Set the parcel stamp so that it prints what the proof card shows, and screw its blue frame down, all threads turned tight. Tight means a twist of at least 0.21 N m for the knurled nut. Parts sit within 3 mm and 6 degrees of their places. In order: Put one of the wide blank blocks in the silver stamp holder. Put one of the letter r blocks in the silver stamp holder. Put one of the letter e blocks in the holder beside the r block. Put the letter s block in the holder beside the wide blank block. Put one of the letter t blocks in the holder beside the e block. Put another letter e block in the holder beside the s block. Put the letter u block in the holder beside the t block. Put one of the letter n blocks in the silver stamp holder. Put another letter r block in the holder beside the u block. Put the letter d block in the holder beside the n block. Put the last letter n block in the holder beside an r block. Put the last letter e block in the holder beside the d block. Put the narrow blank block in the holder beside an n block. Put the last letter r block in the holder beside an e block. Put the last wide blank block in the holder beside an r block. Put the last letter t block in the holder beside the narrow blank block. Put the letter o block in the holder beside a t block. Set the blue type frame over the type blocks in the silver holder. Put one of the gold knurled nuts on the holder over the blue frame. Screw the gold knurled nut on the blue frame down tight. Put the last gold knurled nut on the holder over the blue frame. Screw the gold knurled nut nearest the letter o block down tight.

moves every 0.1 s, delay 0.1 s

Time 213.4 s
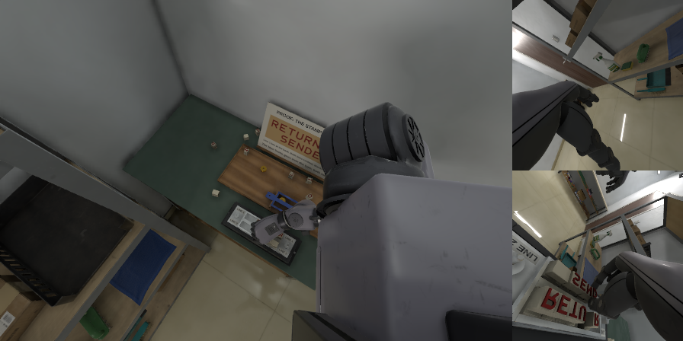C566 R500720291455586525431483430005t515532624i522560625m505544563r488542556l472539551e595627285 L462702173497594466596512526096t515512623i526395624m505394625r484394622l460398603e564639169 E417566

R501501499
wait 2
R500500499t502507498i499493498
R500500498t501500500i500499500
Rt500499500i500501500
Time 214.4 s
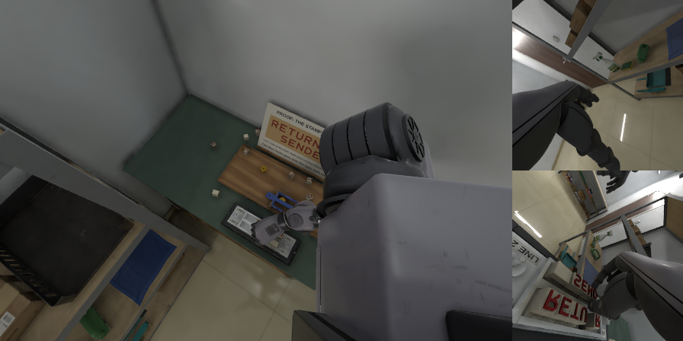C566 R500720290455586525431483430008t514530624i522562625m505544563r488542556l472539551e595626285 L462702173497594466596512526096t515512623i526395624m505394625r484394622l460398603e564639169 E417566

hold
hold
hold
Ri500499500
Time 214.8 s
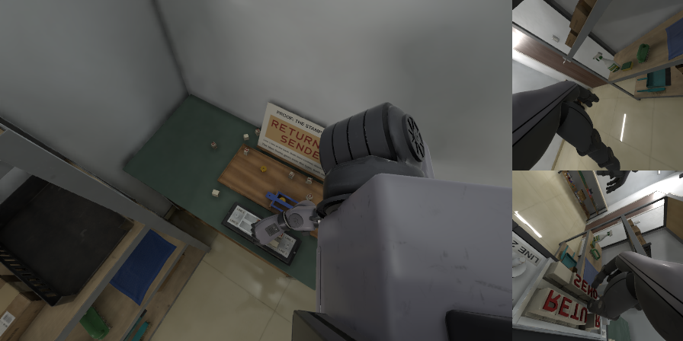C566 R500720290455586524431483430010t515529624i522563625m505544563r488542556l472539551e595626285 L462702173497594466596512526096t515512623i526395624m505394625r484394622l460398603e564639169 E417566

R500499500t500499500i500501500
R501493501500499499500t500496500i500503500m500499503r500499502l500499502
R504487502499497499500i500504500m500500506r500499505l500499504
R513488506499490498500m500498507r500498506l501498505
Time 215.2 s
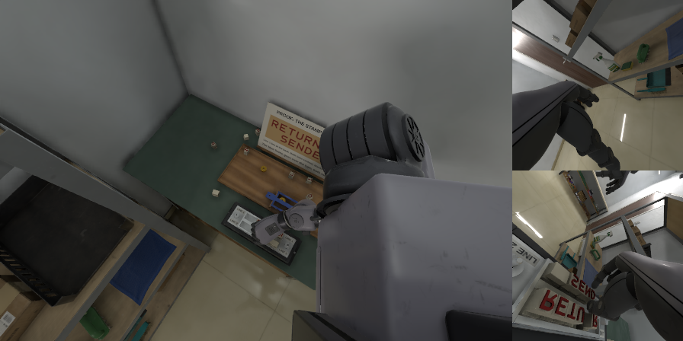C566 R500718290455586524431484429013t515527624i522565625m505544564r488542557l473539552e596626285 L462702173497594466596512526096t515512623i526395624m505394625r484394622l460398603e564639169 E417566

R523492511498481496500i500502501m500500506r500498506l500499505
R531497515498474493500m500500505r500499505l500499504
R535500516498470492500i500501500m500501504l500500503
R536501516498469491500r500500502
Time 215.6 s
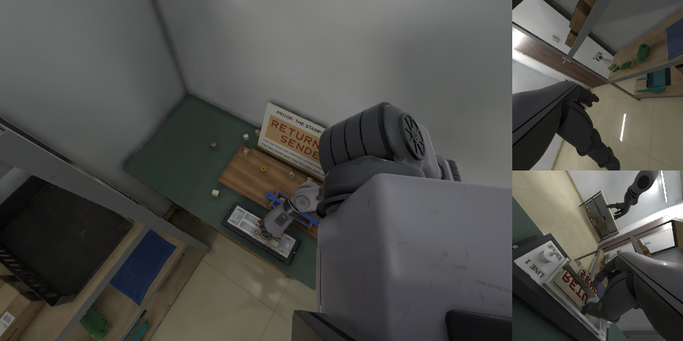C566 R511716294457590508454486412016t515525624i522568626m505543572r489540564l473537558e600621303 L462702173497594466596512526096t515512623i526395624m505394625r484394622l460398603e564639168 E417566

R538502517499467491500r500500501
R538502516500467491500
R537502515501468491500
R538502515502467490500
